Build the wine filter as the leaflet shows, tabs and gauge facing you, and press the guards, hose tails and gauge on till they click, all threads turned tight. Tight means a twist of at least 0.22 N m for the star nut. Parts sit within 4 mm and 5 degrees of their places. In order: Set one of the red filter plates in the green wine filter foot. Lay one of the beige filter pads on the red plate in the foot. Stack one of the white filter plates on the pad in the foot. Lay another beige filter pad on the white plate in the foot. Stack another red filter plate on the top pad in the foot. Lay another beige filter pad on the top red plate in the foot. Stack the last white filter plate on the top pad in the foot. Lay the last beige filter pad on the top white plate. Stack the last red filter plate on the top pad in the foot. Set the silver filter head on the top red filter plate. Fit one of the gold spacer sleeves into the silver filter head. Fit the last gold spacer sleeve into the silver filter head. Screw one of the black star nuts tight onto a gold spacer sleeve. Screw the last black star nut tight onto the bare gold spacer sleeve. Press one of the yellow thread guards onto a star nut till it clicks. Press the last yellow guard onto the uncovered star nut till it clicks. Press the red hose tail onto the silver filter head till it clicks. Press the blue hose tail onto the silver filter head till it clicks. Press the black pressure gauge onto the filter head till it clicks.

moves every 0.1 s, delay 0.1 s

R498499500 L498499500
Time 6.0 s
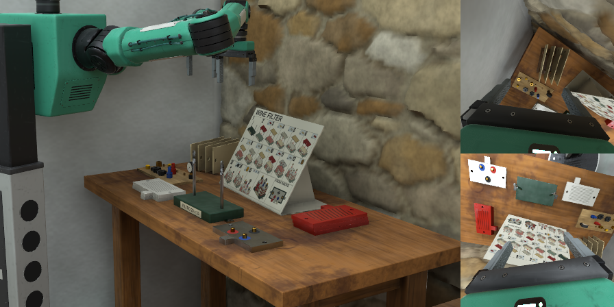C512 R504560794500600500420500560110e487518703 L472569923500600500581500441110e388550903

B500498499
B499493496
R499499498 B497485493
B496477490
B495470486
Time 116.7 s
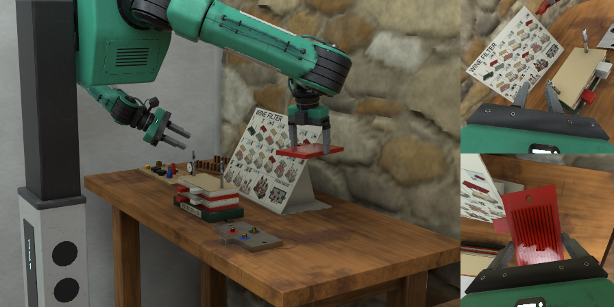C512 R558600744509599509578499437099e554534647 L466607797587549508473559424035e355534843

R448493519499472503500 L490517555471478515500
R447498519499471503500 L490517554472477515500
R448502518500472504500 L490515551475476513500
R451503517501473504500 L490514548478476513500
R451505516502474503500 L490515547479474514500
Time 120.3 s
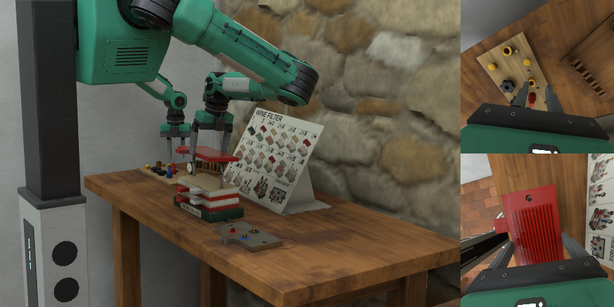C512 R485612772483598509585510552099e540547687 L448643893500600500600500495035e385532852

hold
hold
hold
R500505498
R501512499
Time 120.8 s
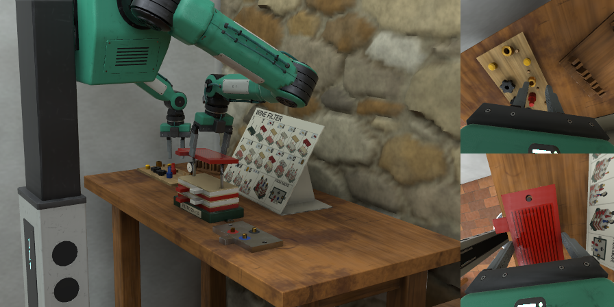C512 R485613772483598509585510552099e540548687 L448643893500600500600500495035e385532852

R501517499500500500500
R502518499
R502515499
R501510500
R501504500
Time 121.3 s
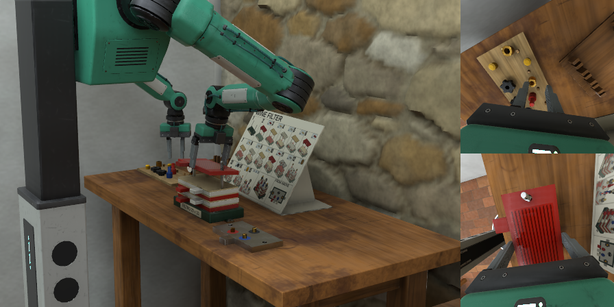C512 R485622772483598509585510552099e538552687 L448643893500600500600500495035e385532852

hold
hold
R501501499501500499500
R501504499502500497500
R500509499503500495500
R500513499504500494500
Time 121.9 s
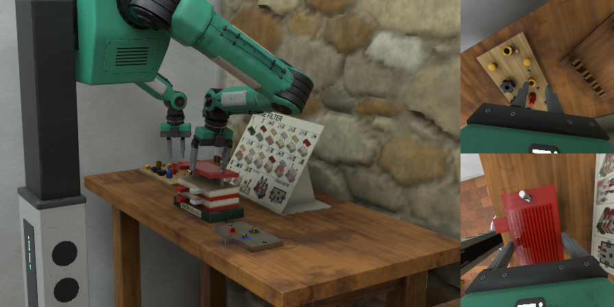C512 R485624772484598510585509552099e537553687 L448643893500600500600500495035e385532852

R499514498503500496500
R499512498502500497500
R499508498
R499504499501500499511
R499501499
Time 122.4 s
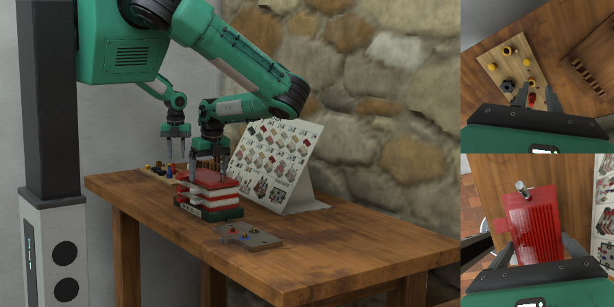C512 R485631772492599514585500553099e535555686 L449643893500600500600500495035e385532852

hold
hold
hold
hold
R500492498
R500483496
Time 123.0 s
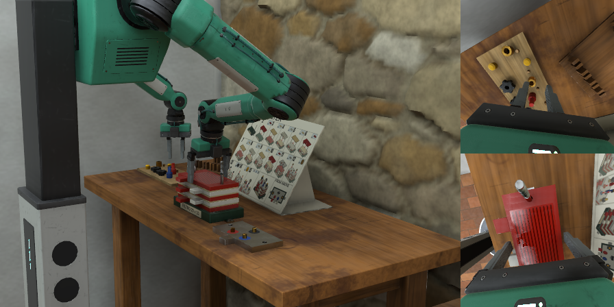C512 R485631772492599514585499553110e535556686 L448643893500600500600500495035e385532852

R504477489
R509476479
R515483466e520487472
R519493455
R521500449500500501500
